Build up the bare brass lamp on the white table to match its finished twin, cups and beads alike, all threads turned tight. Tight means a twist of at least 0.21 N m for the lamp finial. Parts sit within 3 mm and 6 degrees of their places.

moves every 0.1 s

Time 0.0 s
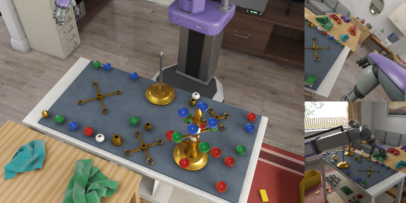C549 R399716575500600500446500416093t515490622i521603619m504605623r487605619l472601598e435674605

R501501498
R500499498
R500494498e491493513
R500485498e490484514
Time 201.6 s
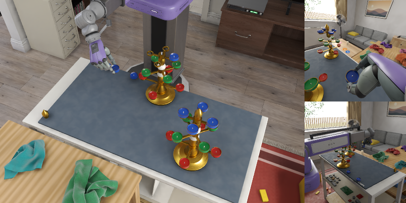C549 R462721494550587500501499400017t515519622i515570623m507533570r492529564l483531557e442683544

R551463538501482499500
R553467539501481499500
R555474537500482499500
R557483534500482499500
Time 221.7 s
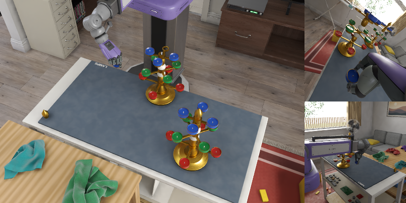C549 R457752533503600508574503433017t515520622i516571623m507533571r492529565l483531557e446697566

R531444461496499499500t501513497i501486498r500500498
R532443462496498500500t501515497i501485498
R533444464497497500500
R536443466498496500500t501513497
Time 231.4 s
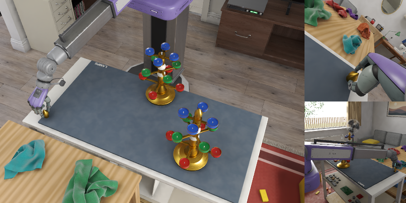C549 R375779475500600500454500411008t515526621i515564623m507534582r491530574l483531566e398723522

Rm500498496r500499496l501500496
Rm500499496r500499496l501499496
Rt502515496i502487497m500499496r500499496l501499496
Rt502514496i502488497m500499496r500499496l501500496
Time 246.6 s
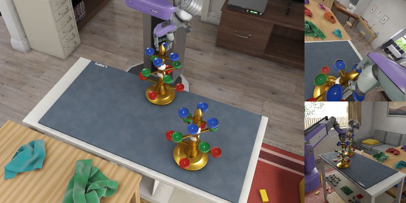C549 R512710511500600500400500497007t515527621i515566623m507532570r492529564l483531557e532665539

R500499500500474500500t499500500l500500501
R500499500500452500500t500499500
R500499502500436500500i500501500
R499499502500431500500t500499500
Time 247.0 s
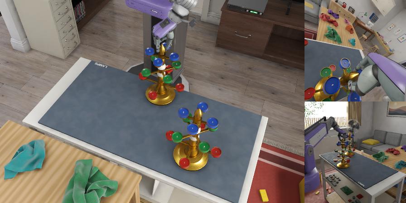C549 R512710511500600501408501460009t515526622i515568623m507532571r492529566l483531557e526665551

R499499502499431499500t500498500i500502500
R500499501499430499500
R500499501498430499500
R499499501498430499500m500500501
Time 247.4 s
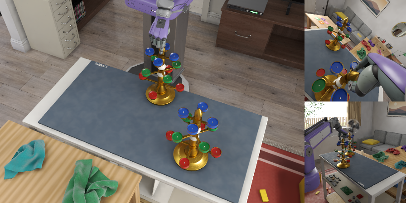C549 R512711511499600502485502401012t515524622i515570623m507532571r492529566l483531557e509666562

R499498501499431499500t500499500m500501503r500500502l500500502
R499498500499431499500i500501500r499500504l500500506
R499498500499431498500t500499500m500501503r499500505l500501505
R499499501500435498500i500502500m500500507r500500505l500501507
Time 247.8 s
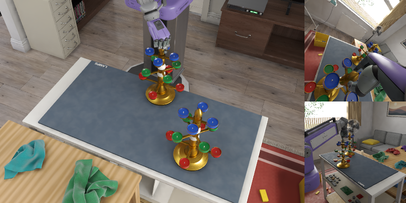C549 R512710511498600500566501425013t515523622i515571623m507533574r492529570l483531562e492666554

R499498501500454498500m500501506r500500504
Rr500501503l499501504
Rm500501503r500501503l500501502
R499499501500499499500m499501503l500501502
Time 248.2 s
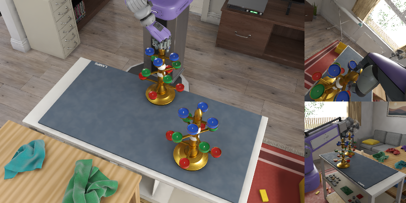C549 R512710511500600500590500456015t515523622i515572623m507534580r492530575l482532567e487665545

Rm499501503r499502503l500500504
Rm500501503
Rm500501503l500500502
Rt500503500i500492499m500501504l500500501
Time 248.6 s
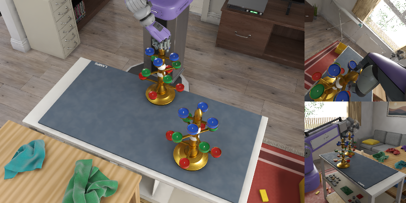C549 R512710511500600500590500457016t515523622i515572623m507535584r491531578l482532570e486666544

R500499502500501500500t500504500m500501503
R500499501500502500500t500504500
Rt500504500i500502500
R499499501500502500500t501503499i501498500m500500499l501500500
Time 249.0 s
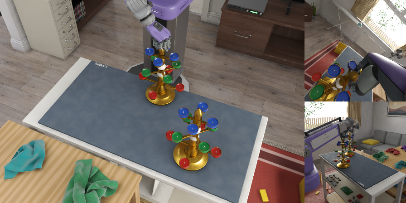C549 R512710511500600500590500456011t514526622i515567623m506536587r491532578l481532570e487666545

R499499501500502500500t502510497i502490498m500499497r500499496l501500498
R500499501500515500500t502516495i502483496m500498496l502499496
R500499501500537501500t502516495i502483496m500498496r500499496
R499499502500558501500t502517494m500498496r500499496l502500496
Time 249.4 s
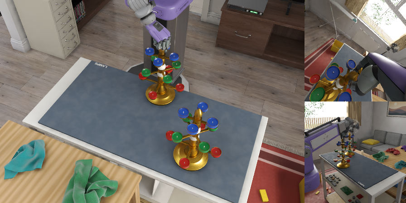C549 R512710511500600501579501439008t515527621i515566622m507534583r491531575l483531567e489666549

R499499502500567500500t502517495m500498496r500499496l502500496
R499499501499568500500m500499496r500499496l501500496
R500499501499569501500m500499496r500499496l501499496
R500499501499568501500t503515495i502483496m500499496r500499496l500499496
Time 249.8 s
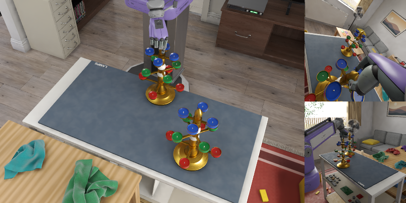C549 R512710511501600501517501401007t514528621i515566623m507533579r491530572l483531562e504666562

R499499501499569501500m500499496r500499496
R499499501500569501500m500499496r500499496l500500498
R499499501500569501500m500499496r500500496l500501498
R499499501500569501500
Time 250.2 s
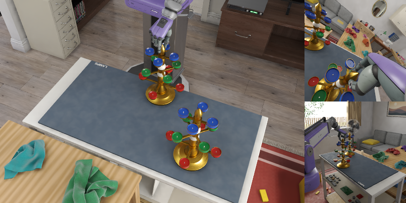C549 R512710511501600500427501432006t515528621i515566623m507532574r492528567l483530557e522666556

R499499501500569501500m500500497r500500497
R500499501501556501500
R499499501501532501500m500501498r500500497
hold
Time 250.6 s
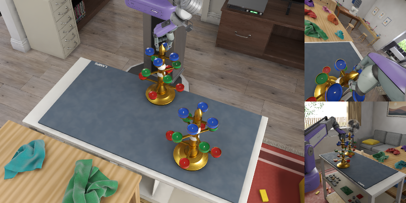C549 R512710511500600499400500496006t514528621i515566623m507532571r492528565l483531556e532665540

R499499501
hold
R500499501501500500500t502512496i502488497r500500499
Rt501504499i501496499
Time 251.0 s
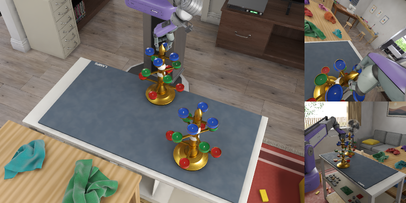C549 R512710511500600500400500497007t515528621i515566623m507532570r492528564l483531556e532665539

R500499501501495500500t500499500i500501500r499500500
R499499501500475500500r499500500
R499499501500452499500t500499500r500500499
R499499501500436499500t500499500i500501500r500500499
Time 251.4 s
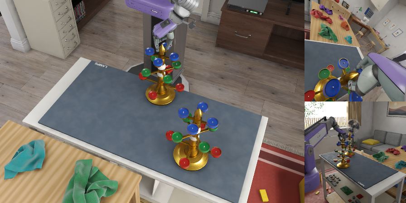C549 R512710511501600501408501460009t515526621i515568623m507532570r491528565l483531556e529665546

R500499501499431500500t500497500i500502500
R500499501499431500500t500498500
R500499502499430499500t500498500m500500503r500500502l500500502
R499499501499430499500i500501500m500502506r500500503l500500504
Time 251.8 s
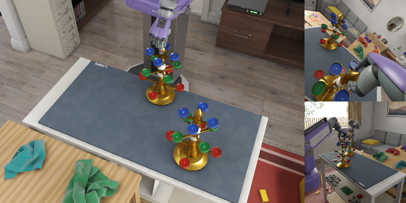C549 R512711511500600502474502404013t515524621i515570623m507532572r492528566l483531557e514666561

R499499501498431499500i500501500m500502509r500502506l500500509
R499498501498432499500i500501500m500501505r500502506l500500505
R499498501499431498500i500501500m500500507r500502505l500501508
R498498500500431498500i500501500m499502507r500501503l500501504
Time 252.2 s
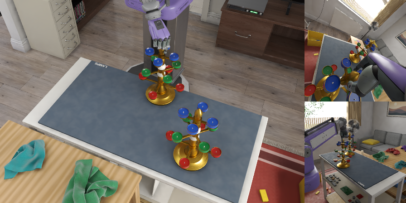C549 R512711511499600501548501412014t515523621i515572623m507534579r492530573l482531564e496666558

R498499500500434498500m499502507r500501503l500502504
R499498500499455498500m500501503r500501503l500501502
Rm500501502l500501502
R500499502500495499500r500500502
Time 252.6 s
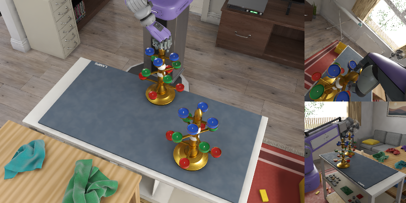C549 R512710511500600499590500456016t515523621i515572623m506536586r492532577l482533568e487666545

Rl500500503
R499499501
Rt500502500
Rt500504500i499496500
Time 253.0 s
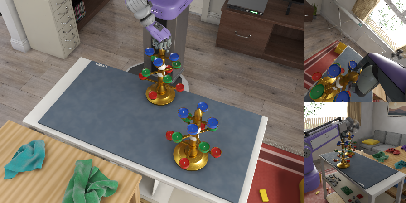C549 R512710511500600500590500456015t515524621i515572623m506536586r492531578l482532570e487666545

R499499501500501500500i500492500
R499499501500502500500t500503500i500497500
R499499501500502500500t500498501i500496500
R500499501500502500500t501503499i501496499
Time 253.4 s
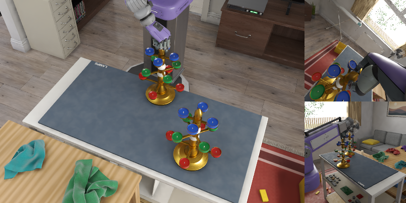C549 R512710511500600500589500455011t515526622i515568623m506536586r492531578l482532570e487666545

R500500501500515500500t501510497i502489498m500499497r500499496l501499497
R499500501500538500500t502517495i503483496m500498496
R499499502500557500500t502517495i502483496m500498496r500499496l502499496
R499499502500567500500m500498496r500499496l502500496
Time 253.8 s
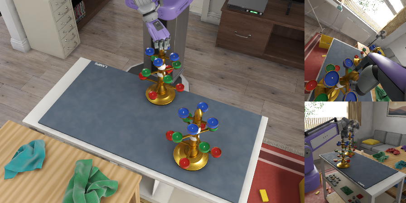C549 R512710511500600501557501418007t514528621i516566623m506534582r492530575l483531566e491666554

R500499501500568501500m500498496r500499496l502500496
R499499501499569501500m500499496r500499496l501499496
R499499501499568501500m500499496r500499496l500499496
R499499501499569501500m500499496r500499496l500499496
